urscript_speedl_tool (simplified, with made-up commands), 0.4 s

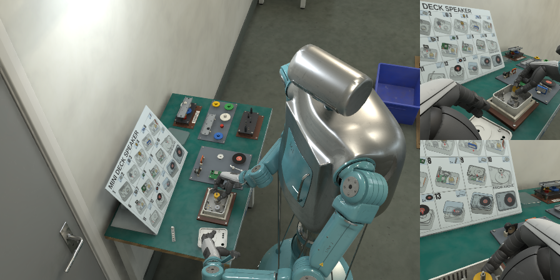R -59 1507 1049, -53 79 -30, -48 1 87, 9, tips 15 29 124, 16 62 125, 7 45 63. L -33 1440 795, 52 67 53, 71 0 -70, 96, tips 15 12 123, 21 -106 124, 4 -106 125. Base. Camera 2367, -4 75 66, 100 6 0

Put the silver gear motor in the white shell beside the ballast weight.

right: speedl(in_tool([-0.023, 0.000, 0.026, -0.02, 0.00, -0.01]), a=5)
right: rq_move(255)
right: set_thumb([0.000, 0.000, 0.000])
right: set_index([0.000, 0.000, 0.000])
right: set_middle([0.000, 0.000, 0.000])
left: speedl(in_tool([0.000, 0.000, 0.000, 0.00, 0.00, 0.00]), a=5)
left: rq_move(0)
left: set_thumb([0.000, 0.000, 0.000])
left: set_index([0.000, 0.000, 0.000])
left: set_middle([0.000, 0.000, 0.000])
set_base([0.000, 0.000, 0.000])
